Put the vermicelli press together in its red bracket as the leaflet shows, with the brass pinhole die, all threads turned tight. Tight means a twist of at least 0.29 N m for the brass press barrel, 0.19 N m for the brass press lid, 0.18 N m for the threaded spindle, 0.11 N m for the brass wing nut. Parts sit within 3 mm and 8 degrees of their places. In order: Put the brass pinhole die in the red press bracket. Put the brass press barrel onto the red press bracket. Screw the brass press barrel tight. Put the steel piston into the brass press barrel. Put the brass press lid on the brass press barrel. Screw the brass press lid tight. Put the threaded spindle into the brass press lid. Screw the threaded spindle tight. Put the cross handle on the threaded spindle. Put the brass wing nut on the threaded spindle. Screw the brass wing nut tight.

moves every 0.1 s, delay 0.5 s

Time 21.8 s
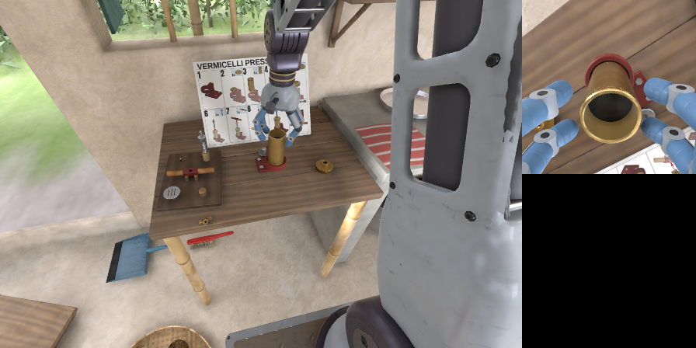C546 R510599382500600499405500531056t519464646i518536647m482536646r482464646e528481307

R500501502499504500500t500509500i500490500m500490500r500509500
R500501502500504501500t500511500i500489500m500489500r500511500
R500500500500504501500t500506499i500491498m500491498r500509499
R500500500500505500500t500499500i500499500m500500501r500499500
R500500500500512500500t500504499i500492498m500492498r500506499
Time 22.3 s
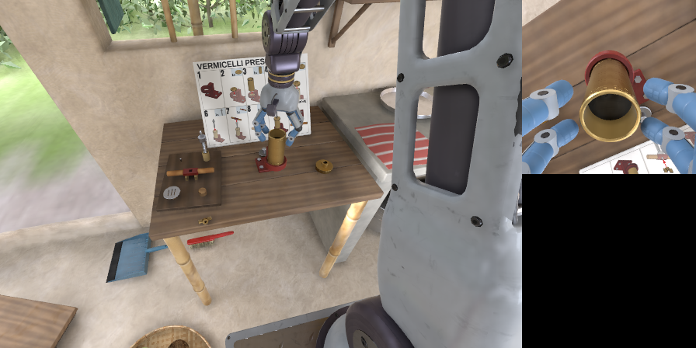C546 R510599382500600500404500529054t519465646i518535647m482535646r482465646e528481306

R500500500500525500500t500516495i500477492m500477492r500522493
R500500500500537500500t500526490i500464483m500464483r500536484
R500500500499547500500t500526490i500463482m500463482r500536483
R500500500499552501500t499522491i500467485m500467485r500532485
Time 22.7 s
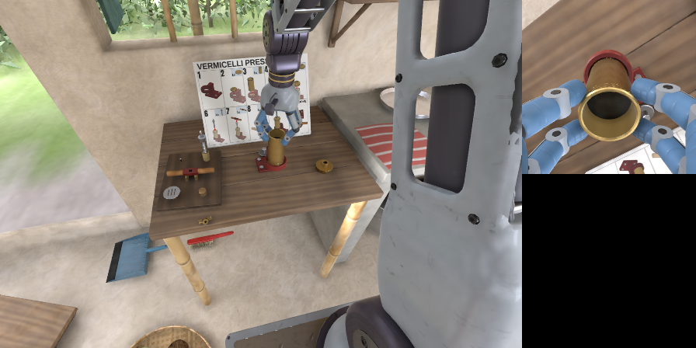C546 R510599383500600500406500535035t519475646i518526646m482526646r482474646e528481307

R500500500500554501500t499519493i500471488m500471488r500528488
R500500499500555500500t499516494i500474490m500474490r500525490
R500500499500555500500t499515495i500476491m500476491r500523491
R500500500500555500500t499514496i500477492m500478492r500522493
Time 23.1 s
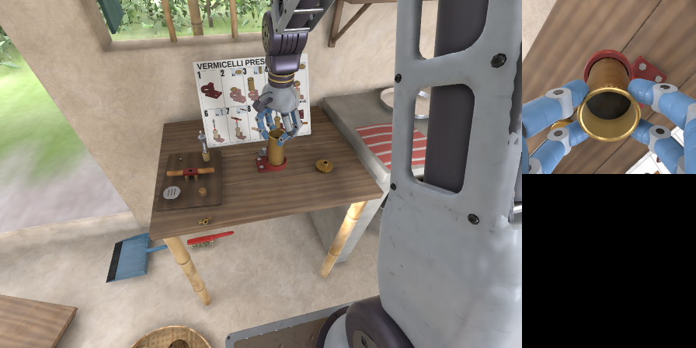C546 R510599383500600500430500571029t519477645i518523646m482523646r482477645e528481307

R500500500500555500500t499513496i500478492m500479492r500520493
R500500499500555501500t499513496i500480493m500480493
R500500499500555501500t499512496m500481494r500519494
R500500499499555500500i500482494m500482494r500518494
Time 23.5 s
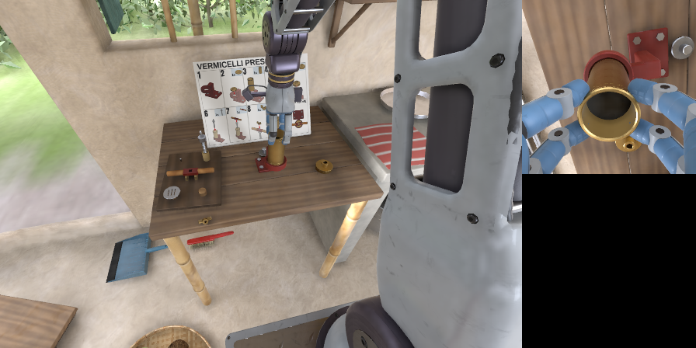C546 R510600383500600500504500600029t519477645i518523646m482523646r482477645e528481308

R500500499499555500500t500511496m500483494r500517494
R500500499500554500500i500483494
R500500499500554500500m500483495r500516495
R500500500500555501500
